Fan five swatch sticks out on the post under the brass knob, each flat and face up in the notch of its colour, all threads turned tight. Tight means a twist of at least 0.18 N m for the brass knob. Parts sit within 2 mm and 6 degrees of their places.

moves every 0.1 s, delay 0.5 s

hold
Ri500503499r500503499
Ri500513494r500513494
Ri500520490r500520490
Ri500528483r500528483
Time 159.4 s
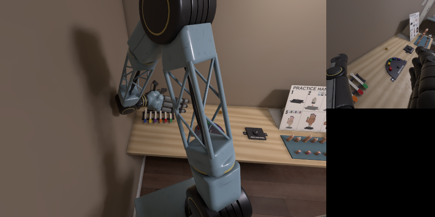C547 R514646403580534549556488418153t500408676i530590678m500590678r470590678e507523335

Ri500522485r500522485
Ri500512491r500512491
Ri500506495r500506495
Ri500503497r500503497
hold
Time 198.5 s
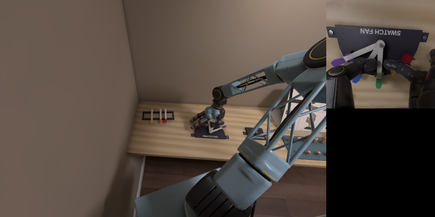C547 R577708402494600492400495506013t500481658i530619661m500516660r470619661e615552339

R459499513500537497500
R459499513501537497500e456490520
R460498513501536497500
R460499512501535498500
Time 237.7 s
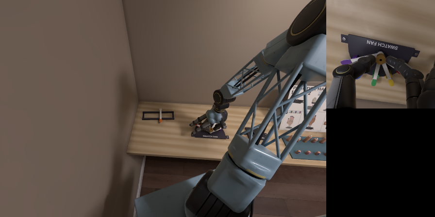C547 R577701392500600500400500490024t500476676i530625657m500523678r470625657e589531336

R500499500500558500500i500492505m500488496r500492505
R501499500500558499500i500492505r500492505
R501499500500558499500i500492505r500492505
R501499500500558500500i500492505r500492505
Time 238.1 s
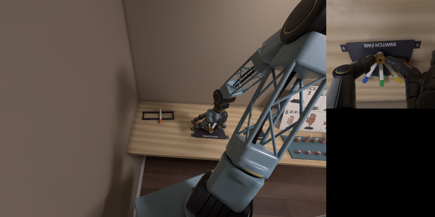C547 R577701392500600500403500525020t500477675i530618663m500520677r470617663e585530338

R501499500500558500500i500492504r500492504
R501499500499558500500
R500499500499558499500r500496502
R501499499500558499500i500496501m500489496r500496501
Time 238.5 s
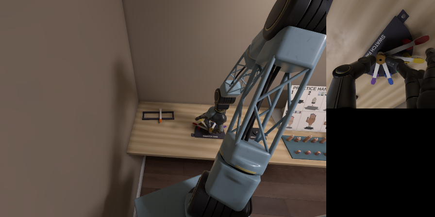C547 R577701392500600500455500589020t500477675i530608670m500521678r470607670e574528341

R501499499500558499500
R501499499500558500500e479501506
R501499500500558500500
R501499499500558499500
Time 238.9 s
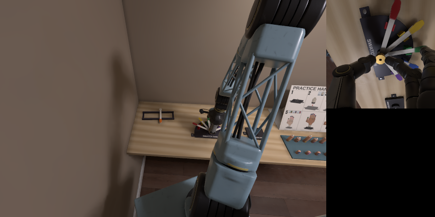C547 R577701392499600500549501587020t500477675i530598675m500520677r470598675e561527345

R500499500500558499500
R500499500500557499500
R501500500500556499500
R501500500500555499500e474507508
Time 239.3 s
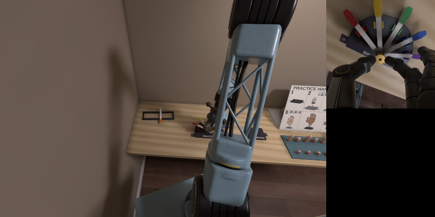C547 R577701391499600500596501529020t500476675i530594676m500520677r470594676e553527348

R501499500500554499500
R501500499500552500500
R500500499499551500500
R501500499499551500500
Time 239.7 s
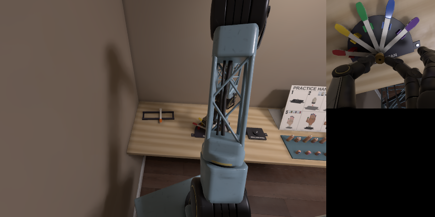C547 R577701391499600501584501446020t500476676i530594676m500519677r470594676e542529351

R501501500499550499500
R500501499500548499500
R500501499500544499500
R501501499500538500500t500507498m500490497
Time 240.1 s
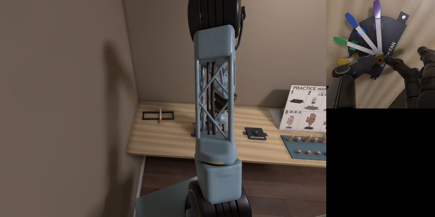C547 R577700391500600501509501400020t500476675i530594676m500519677r470594676e528533355

R501501500499525500500t500503499m500496499
R500500500499510500500t500499500m500499500
Rm500500499
R500500499t500498500m500500499
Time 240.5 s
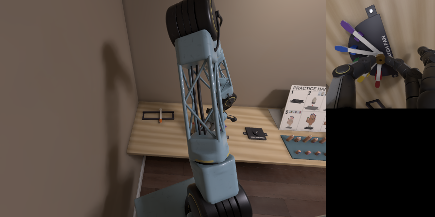C547 R577700391500600501447501415019t500478675i530594676m500520677r470594676e519537358

R500500499500489500500t500498500
R500500499500475500500t500497500i500504498m500502500r500504498
R501500499500463500500t500497500
R500500500500455500500t500498500
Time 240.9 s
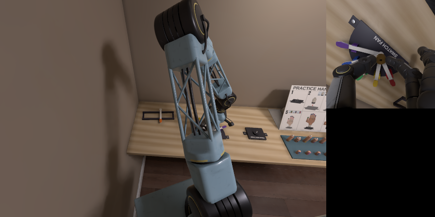C547 R577700391500600500419500442021t500478675i530594676m500522678r470594676e513540360

R500500500500452500500i500511495r500511495
R500500500500450500500t500499501i500514492m500501501r500517490
R500500500500449501500i500514492r500516491
R500500500500448501500i500511493m500501500r500511493
